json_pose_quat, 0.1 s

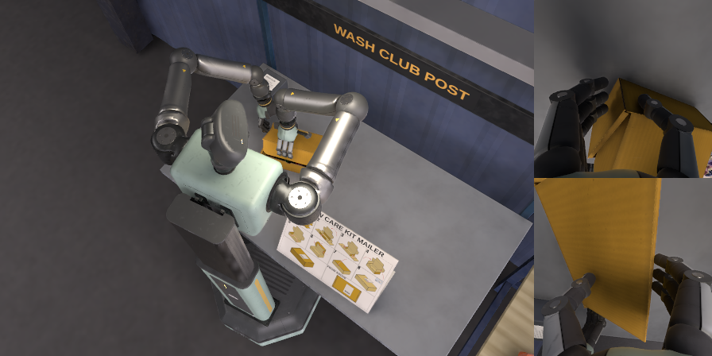R 430 21 134, -2 0 -100, -99 -14 2, 83, tips 0 -50 145, 23 51 146, 0 51 146, -23 51 146. L 519 151 61, -7 -21 -98, 52 -84 14, 43, tips 0 31 145, 23 -29 147, 0 -29 147, -23 -30 147. Base. Camera -398 -545 1864, 34 30 -89, 48 -87 -11
{"right": {"position": [0.430, 0.021, 0.134], "rotation": [0.008, 0.754, -0.657, -0.007], "gripper": 0.083, "thumb": [0.000, -0.050, 0.145], "index": [0.023, 0.051, 0.146], "middle": [0.000, 0.051, 0.146], "ring": [-0.023, 0.051, 0.146]}, "left": {"position": [0.519, 0.151, 0.061], "rotation": [0.091, 0.959, 0.263, -0.060], "gripper": 0.043, "thumb": [0.000, 0.031, 0.145], "index": [0.023, -0.029, 0.147], "middle": [0.000, -0.029, 0.147], "ring": [-0.023, -0.030, 0.147]}, "base": [0.000, 0.000, 0.000]}

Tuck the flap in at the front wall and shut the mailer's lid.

{"right": {"position": [0.437, 0.021, 0.125], "rotation": [-0.005, 0.754, -0.657, 0.004], "gripper": 0.081, "thumb": [0.000, -0.051, 0.145], "index": [0.023, 0.049, 0.147], "middle": [0.000, 0.048, 0.147], "ring": [-0.023, 0.049, 0.146]}, "left": {"index": [0.023, -0.030, 0.147]}}
